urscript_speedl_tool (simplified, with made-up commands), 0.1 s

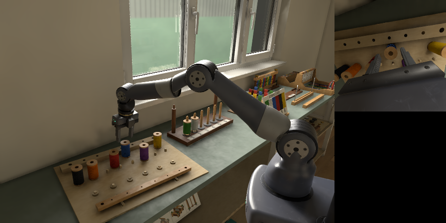R -191 540 999, -12 98 13, 72 0 69, 57. Base. Camera 649, 0 38 92, 100 -1 0

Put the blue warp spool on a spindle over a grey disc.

speedl(in_tool([-0.013, -0.001, 0.080, 0.00, 0.00, 0.00]), a=5)
rq_move(123)
set_base([0.000, 0.000, 0.00])
